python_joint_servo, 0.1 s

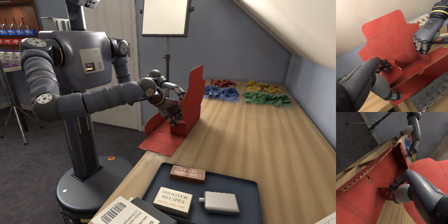R joints 61 26 -66 88 79 -56 -60, 581 6 817, 43 10 -90, -22 98 1, 0, tips 17 41 123, 21 53 126, 5 51 124, -10 36 115, -27 49 109. L joints -6 13 2 134 23 -61 10, 488 188 835, 44 -29 -85, -88 3 -47, 76, tips 15 -2 124, 21 -92 125, 4 -93 125, -12 -92 122, -28 -93 108. Torso joints 597. Base. Camera 935 -635 1177, -47 79 -39, 86 51 0
right.servo_j([1.073, 0.452, -1.152, 1.532, 1.378, -0.986, -1.053])
right.gripper.move(0.000)
right.move_thumb(0.017, 0.041, 0.123)
right.move_index(0.021, 0.053, 0.126)
right.move_middle(0.005, 0.051, 0.124)
right.move_ring(-0.010, 0.036, 0.115)
right.move_little(-0.027, 0.049, 0.109)
left.servo_j([-0.098, 0.225, 0.031, 2.333, 0.399, -1.065, 0.172])
left.gripper.move(0.076)
left.move_thumb(0.015, -0.002, 0.124)
left.move_index(0.021, -0.092, 0.125)
left.move_middle(0.004, -0.093, 0.125)
left.move_ring(-0.012, -0.092, 0.122)
left.move_little(-0.028, -0.093, 0.108)
torso.move(0.597)
base.move(0.000, 0.000, 0.000)

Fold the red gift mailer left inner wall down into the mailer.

right.servo_j([1.067, 0.440, -1.160, 1.503, 1.390, -0.994, -1.069])
right.move_thumb(0.021, 0.078, 0.100)
right.move_index(0.018, 0.026, 0.113)
right.move_middle(0.005, 0.041, 0.119)
right.move_ring(-0.012, 0.047, 0.122)
right.move_little(-0.027, 0.048, 0.109)
left.servo_j([-0.077, 0.246, 0.034, 2.312, 0.433, -1.090, 0.170])
left.gripper.move(0.055)
left.move_thumb(0.015, -0.016, 0.125)
left.move_index(0.021, -0.084, 0.126)
left.move_middle(0.004, -0.087, 0.126)
left.move_ring(-0.012, -0.088, 0.122)
left.move_little(-0.028, -0.090, 0.109)
